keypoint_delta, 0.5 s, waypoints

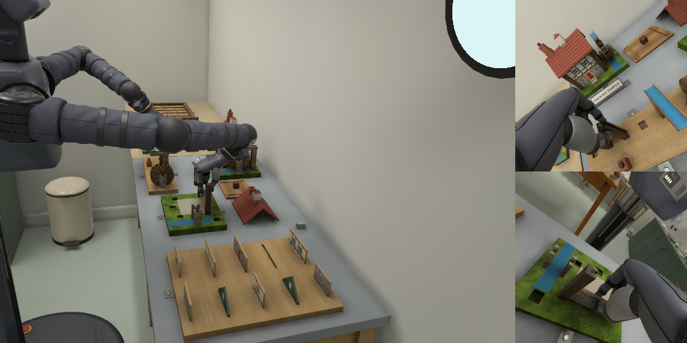R -130 579 1179, -10 100 -1, -97 -10 -22, 0, tips 15 38 125, 16 54 126, 6 44 68, -10 41 61, -22 40 55. L -325 535 1484, 0 100 0, -95 0 -30, 4, tips 15 -33 125, 16 -60 126, 7 -44 68, -10 -41 61, -22 -40 55. Base. Camera 1499, 2 39 92, 100 -6 0

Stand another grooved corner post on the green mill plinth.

R499499500505501501496500499t500501500i500500500m500500501r500500500l500500500 L500486500504499502496499499t500495499i501505499m500500500r500500500l500500500 B500500500
